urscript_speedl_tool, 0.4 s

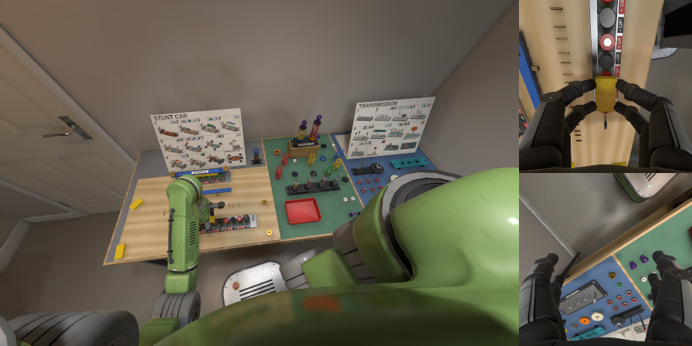R 516 614 170, 0 100 0, -90 0 44, 126, tips 18 -74 147, 18 74 147, -18 74 147, -18 -74 147. L -213 691 226, 0 100 0, 11 0 -99, 24, tips 19 20 146, 18 -20 146, -18 -20 146, -18 20 146. Base. Camera 791, 0 84 55, 100 0 0

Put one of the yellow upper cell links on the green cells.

speedl(in_tool([-0.001, 0.000, 0.000, 0.00, 0.00, 0.00]), a=5) # right
rq_move(0) # right
set_thumb([0.000, 0.000, 0.000]) # right
set_index([0.000, 0.000, 0.000]) # right
set_middle([0.000, 0.000, 0.000]) # right
set_ring([0.000, 0.000, 0.000]) # right
speedl(in_tool([0.006, -0.001, 0.020, 0.01, 0.01, -0.02]), a=5) # left
rq_move(235) # left
set_thumb([0.000, 0.000, 0.000]) # left
set_index([0.000, 0.000, 0.000]) # left
set_middle([0.000, 0.000, 0.000]) # left
set_ring([0.000, 0.000, 0.000]) # left
set_base([0.000, 0.000, 0.000])
